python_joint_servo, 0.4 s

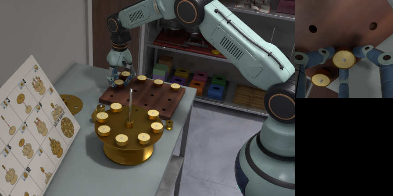R joints 38 52 66 6 57 -35, 483 -398 42, 0 0 -100, 99 -11 0, 35, tips 0 -26 146, 22 13 146, -22 13 146. Torso joints 279. Base. Camera 394 942 901, -2 -82 -57, -100 -2 6
arm.servo_j([0.670, 0.902, 1.149, 0.099, 0.993, -0.609])
arm.gripper.move(0.035)
arm.move_thumb(0.000, -0.026, 0.146)
arm.move_index(0.022, 0.013, 0.146)
arm.move_middle(-0.022, 0.013, 0.146)
torso.move(0.279)
base.move(0.000, 0.000, 0.000)

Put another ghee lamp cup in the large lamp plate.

arm.servo_j([0.671, 0.866, 1.158, 0.097, 1.018, -0.606])
arm.gripper.move(0.019)
arm.move_thumb(0.000, -0.018, 0.143)
arm.move_index(0.013, 0.007, 0.142)
arm.move_middle(-0.012, 0.007, 0.142)
